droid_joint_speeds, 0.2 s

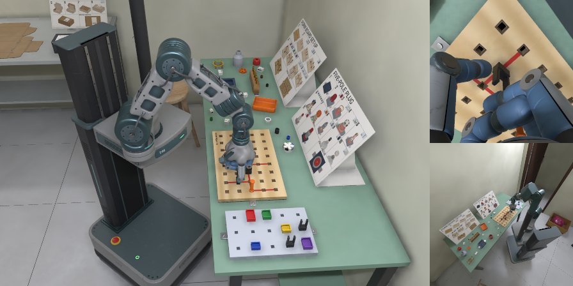R joints 46 -84 24 118 0 38 -93, 446 96 68, 0 0 -100, -66 75 0, 38, tips 0 -28 158, -15 0 129, 0 29 157, 23 0 97. Torso joints 578. Base. Camera 934 -705 1042, -45 60 -66, 80 60 1

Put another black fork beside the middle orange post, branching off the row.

[-0.05, 0.14, -0.22, -0.15, 0.00, 0.37, 0.08, 0.77, 0.000, 0.000, 0.000, 0.000, 0.000, 0.000, 0.000, 0.000, 0.000, 0.000, 0.000, 0.000, 0.000, 0.000, 0.000, 0.00]
